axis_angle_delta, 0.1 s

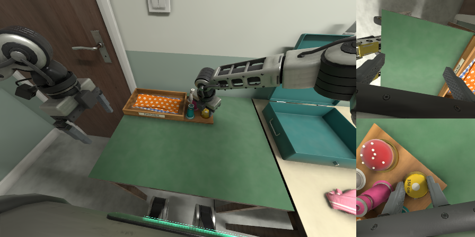R 532 -64 818, 24 -18 -95, -60 -80 0, 41. L 301 287 950, 0 -10 -99, 100 1 0, 110. Base. Head 9 50. Camera 116 12 1238, 64 10 -76, 15 -99 0

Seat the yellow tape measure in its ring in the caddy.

right rotation: -0.34 0.94 0.04 0.1; gripper: 5.5
left position: 0.0 0.0 0.0
base: 0.0 0.0 0.0
